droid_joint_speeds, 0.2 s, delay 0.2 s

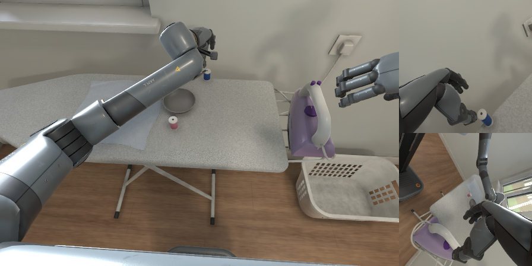R joints -2 68 29 131 104 -90 -62, 442 -324 1119, 40 -10 -91, -2 99 -11, 73, tips 17 2 123, 28 91 124, 6 91 124, -17 92 121. L joints 48 25 -46 82 16 -50 47, 742 17 994, 33 -15 -93, -91 23 -36, 55, tips 17 -11 124, 27 -82 125, 6 -82 125, -16 -83 121. Torso joints 689. Camera 121 4 1432, 56 3 -83, 6 -100 0

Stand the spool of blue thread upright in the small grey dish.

[0.00, 0.00, 0.00, 0.00, 0.00, 0.00, -0.01, 0.24, 0.000, 0.000, 0.000, 0.000, 0.000, 0.000, 0.000, 0.000, 0.000, 0.000, 0.000, 0.000, 0.02, -0.01, -0.01, -0.02, 0.00, -0.01, -0.01, 0.43, 0.000, 0.000, 0.000, 0.000, 0.000, 0.000, 0.000, 0.000, 0.000, 0.000, 0.000, 0.000, 0.000]
